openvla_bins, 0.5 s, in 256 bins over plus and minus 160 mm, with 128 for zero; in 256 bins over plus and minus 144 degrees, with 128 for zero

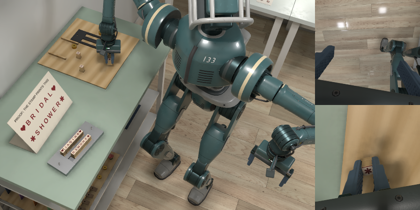R -234 -216 1931, -5 61 79, -100 -2 -5, 17. L 359 222 1311, -5 61 79, -78 -52 35, 110. Base. Camera 1456, 5 -61 -79

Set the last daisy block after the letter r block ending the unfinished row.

116 157 62 128 129 131 0 128 128 128 128 128 128 255 128 128 128
